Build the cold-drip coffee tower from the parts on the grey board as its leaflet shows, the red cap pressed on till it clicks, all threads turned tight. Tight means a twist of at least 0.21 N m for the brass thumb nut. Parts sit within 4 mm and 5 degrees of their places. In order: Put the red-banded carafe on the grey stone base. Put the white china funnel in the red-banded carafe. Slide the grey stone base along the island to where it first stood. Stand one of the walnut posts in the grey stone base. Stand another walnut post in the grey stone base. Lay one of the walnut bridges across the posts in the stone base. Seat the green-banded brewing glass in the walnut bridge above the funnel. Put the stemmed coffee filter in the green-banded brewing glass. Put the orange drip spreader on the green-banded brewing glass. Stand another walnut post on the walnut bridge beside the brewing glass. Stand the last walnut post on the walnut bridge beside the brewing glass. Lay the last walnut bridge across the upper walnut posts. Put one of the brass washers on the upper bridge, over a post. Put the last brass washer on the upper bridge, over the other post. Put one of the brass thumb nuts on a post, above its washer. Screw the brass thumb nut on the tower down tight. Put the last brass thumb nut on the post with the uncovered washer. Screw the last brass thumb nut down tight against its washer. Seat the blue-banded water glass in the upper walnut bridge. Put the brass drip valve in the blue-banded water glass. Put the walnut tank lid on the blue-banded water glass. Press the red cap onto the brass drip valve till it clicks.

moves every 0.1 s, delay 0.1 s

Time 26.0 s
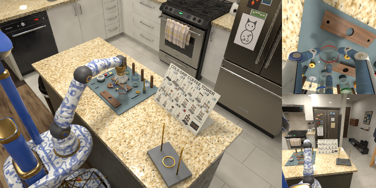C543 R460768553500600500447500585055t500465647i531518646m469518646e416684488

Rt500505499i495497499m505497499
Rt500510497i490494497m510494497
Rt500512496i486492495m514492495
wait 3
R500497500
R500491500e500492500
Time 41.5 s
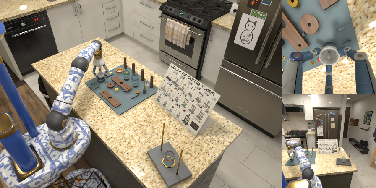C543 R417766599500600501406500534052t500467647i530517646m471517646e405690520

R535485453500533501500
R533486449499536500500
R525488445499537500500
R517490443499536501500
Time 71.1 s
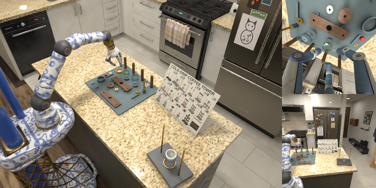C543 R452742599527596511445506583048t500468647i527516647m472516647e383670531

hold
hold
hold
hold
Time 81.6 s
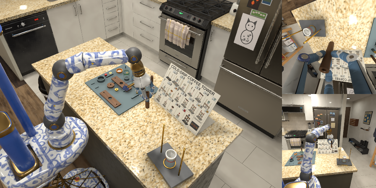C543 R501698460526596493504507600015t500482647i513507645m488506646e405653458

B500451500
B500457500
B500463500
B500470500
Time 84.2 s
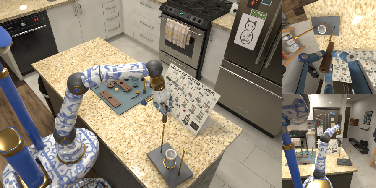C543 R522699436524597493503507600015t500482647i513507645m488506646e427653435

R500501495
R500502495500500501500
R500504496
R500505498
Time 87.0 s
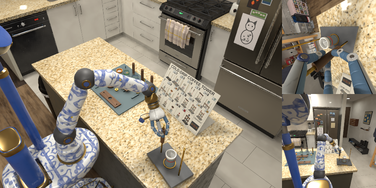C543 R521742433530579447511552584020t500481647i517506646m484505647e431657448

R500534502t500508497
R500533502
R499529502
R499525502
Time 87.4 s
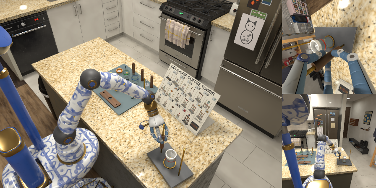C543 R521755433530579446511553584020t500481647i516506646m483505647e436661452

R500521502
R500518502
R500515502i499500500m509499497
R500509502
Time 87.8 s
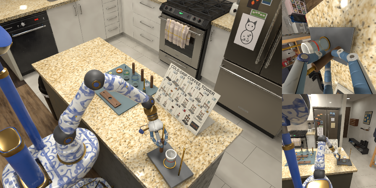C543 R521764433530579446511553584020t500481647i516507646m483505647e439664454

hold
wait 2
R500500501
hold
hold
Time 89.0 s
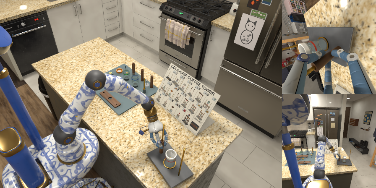C543 R521765434530579446510553584021t500480647i516507646m483506647e440665455

Rt500499499i503502500m498502500
Rt500499499
Rm499501500
hold
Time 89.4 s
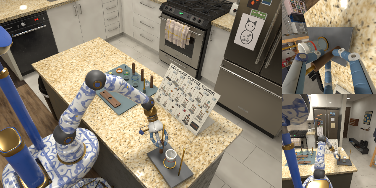C543 R521765434530579446510553584027t500477647i519508646m481507647e440665455

Rt500496500i503502500m495503500
R500499500t500490500i507506501m492507500
R499498500
R499498500t500495500i505505500m496505500
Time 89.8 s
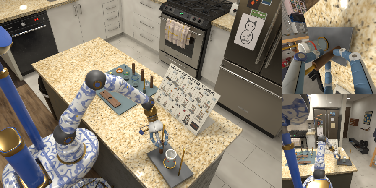C543 R521765434530579446510553584031t500475647i521509646m479509647e440665455

R498497500t500500499
R497496500t500501500
R495494502t500501500m500501500
R494492504
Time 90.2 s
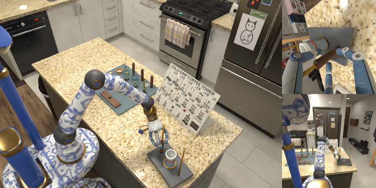C543 R520764434530579446510553584045t500468646i527515646m473515647e439664455

R493488507
R492482511
R492478515t500499500i501501500m499501500
R494480517501501499500
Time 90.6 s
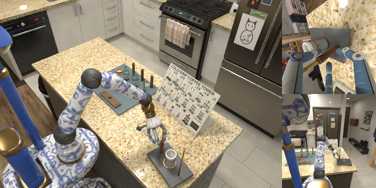C543 R518759437530579446510553584046t500469646i527515646m473515647e435662454

R498484519503503498500
R505488526507506495500
R513491535513510492500
R521495543519515488500
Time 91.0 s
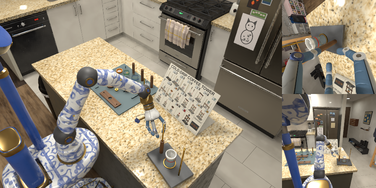C543 R517752446531580449516548586048t500468646i528516646m473516647e432660454

R527499547524519486500
R531502548527521486500
R532503546528521487500
R530503542525519489500
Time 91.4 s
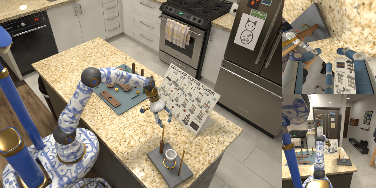C543 R527751465536587467545515588048t500468646i528516646m472516647e436663457

R525502536521515492500
R518502527515510495500
R513501517509506497500
R506500508
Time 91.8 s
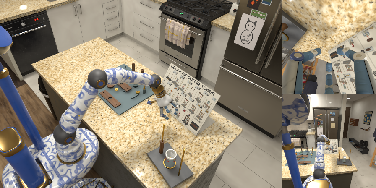C543 R538752481541590484564484576048t500468646i528516646m472516647e442669460

R502500502502501499500
hold
hold
hold
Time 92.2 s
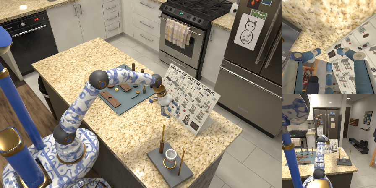C543 R540752483542590486566481573048t500468646i528516646m472516647e443670461

hold
B500502500
B500506500
B500511500
B500517500
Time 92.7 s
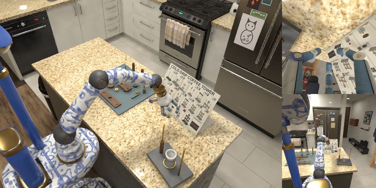C543 R540753483542590487565480573048t500468646i528516646m472516647e442670461

B500523500
B500528500
B499533500
B499538500
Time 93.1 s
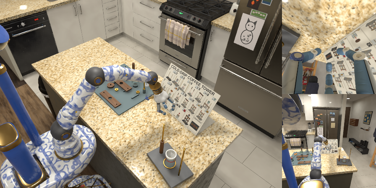C543 R533752490542590487565480573048t500468646i528516646m472516647e437670468

B500543500
B500547501
B499550501
B499552500
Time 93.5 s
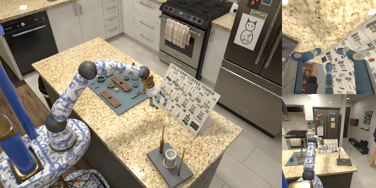C543 R523752502542590487565480573048t500468646i528516646m472516647e425670482

B500555500
B500557500
B499559500
B499560500
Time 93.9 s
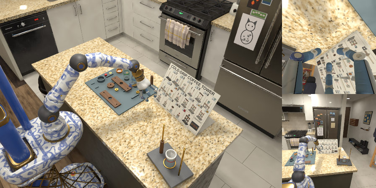C543 R507753521542590487565480573048t500468646i528516646m472516647e410670499

B499560501
B500560501
B500559500
B500558500
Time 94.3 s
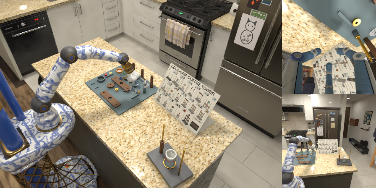C543 R490753540542590487565480573048t500468646i528516646m472516647e393670518

B499555501
B499553500
B499550500
B500547500
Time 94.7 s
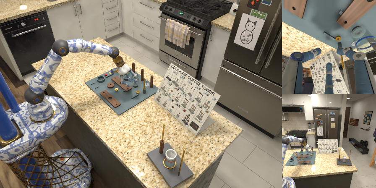C543 R474752558542590487565480573048t500468646i528516646m472516647e378670535

B500543501
B500539500
B499534500
B499529500
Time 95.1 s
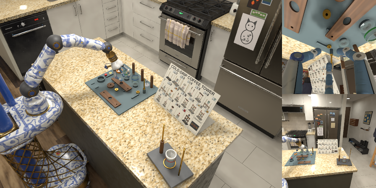C543 R462752572542590487565480573048t500468646i528516646m472516647e366670549

B500524500
B500518500
B500513500
B500507500
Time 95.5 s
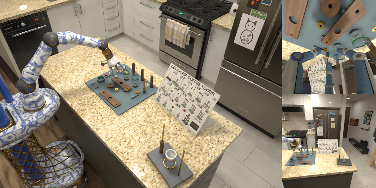C543 R456752579542590487565480573048t500468646i528516646m472516647e359670557

hold
hold
hold
hold
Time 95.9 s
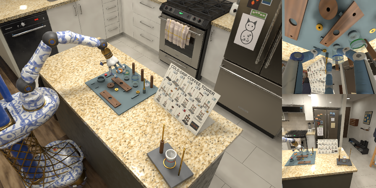C543 R454753581542590487565480573048t500468646i528516646m472516647e358670558

hold
hold
R504499507503502499500
R509497516506505499500
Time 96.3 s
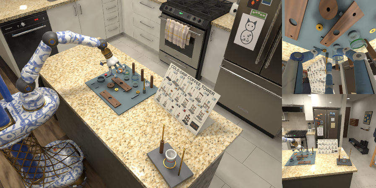C543 R454752581542590487565480573048t500468646i528516646m472516647e358670558

R516495526512509498500
R520494534517513497500
R524495540524518496500
R526497544529522497500
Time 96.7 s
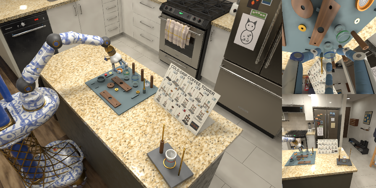C543 R462750593544590498574465557048t500468646i528516646m472516647e362674560

R527499545531523498500
R527500544530521499500
R525500540526517500500
R521500534521513500500
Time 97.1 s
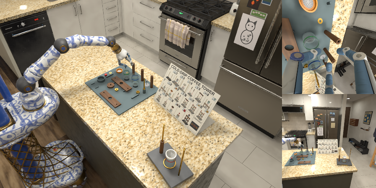C543 R473750612549585520585449513048t500468646i528516646m472516647e369684563

R516501524514508500500
R510502516509504500500
R505502508
R502501503
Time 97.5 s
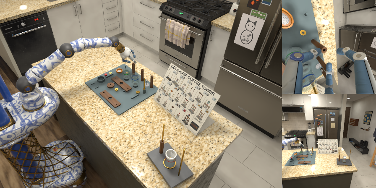C543 R479751621550581529586449495048t500468646i528516646m472516647e375694566

hold
hold
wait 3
R499509501500501500500
R498518502
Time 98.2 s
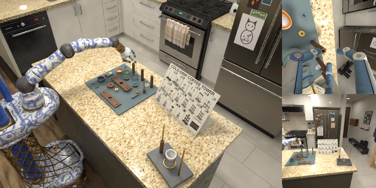C543 R479751622551581530585448495048t500468646i528516646m472516647e375695566

R498523501
R499522500
R500522500
R500522500
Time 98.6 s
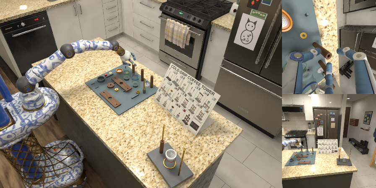C543 R478759622551581529585448494048t500468646i528516646m472516647e375696567

R500521500
R500518499t500502500i498499500m503498500
R500512499t500505500i496498500m505497500
hold
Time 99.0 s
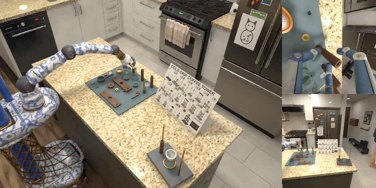C543 R478768622551581529585448494047t500468646i528516646m473516647e376699567

R500500500t500505500i496498500m505497500
Rt500505500i496498500m505497500
Rt500505500i496498500m505497500
Rt500505500i496498500m505497499
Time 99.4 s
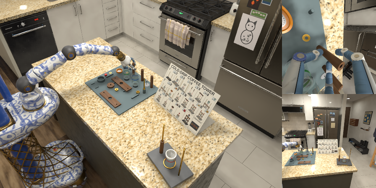C543 R479769622551581529585448494035t500474646i523514646m479513647e377699567

Rt500505500i496498500m505497499
Rt500505500i496498500m505497500
Rt500505500i496498500
Rt500502500i496497500m504498500
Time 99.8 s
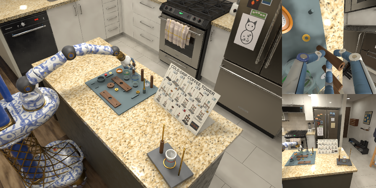C543 R479769622551581529585448494025t500480646i519512646m484510646e377699567

Rt500503498i496497498m504497497
Rt500508496i490494495m510494494
Rt500513494i484491491m516491490
hold
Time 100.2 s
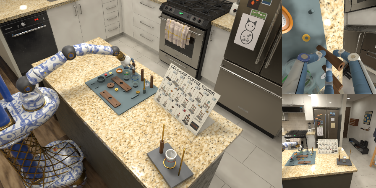C543 R478769622551581529585448494021t500481647i518510647m485508647e377699567

hold
R500491500i486493492
R500482500
R500477500
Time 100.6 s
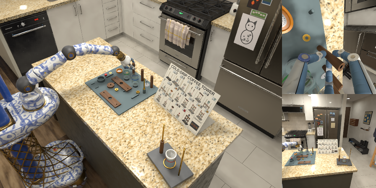C543 R478768622551581529586448494019t500483646i516509646m486508646e376699567

R500480500
R500488501
hold
R500499500
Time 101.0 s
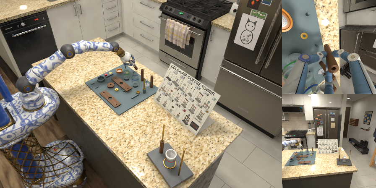C543 R478760622551581529585448494015t500485645i515509645m487507645e375696567

hold
hold
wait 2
R498491492499499500500t500508496i486495494
R496481482498497500500
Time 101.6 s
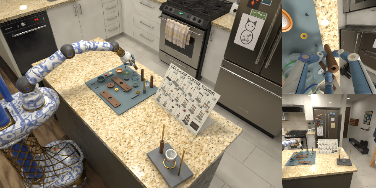C543 R478760622551581529585448494015t500485645i515509645m487507645e375696567

R492470469495493501500
R488463460492489503500
R483459452489485504500m515494492
R480459448488481505500
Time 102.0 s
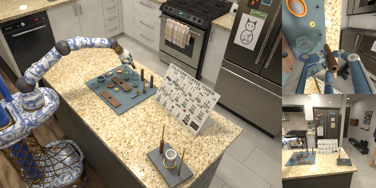C543 R475749611547583528586449505015t500485645i515509645m487506645e373685559

R477460446488479505500
R475463446489479506500
R475467448490481506500
R477471453492485505500i487494493m516495492
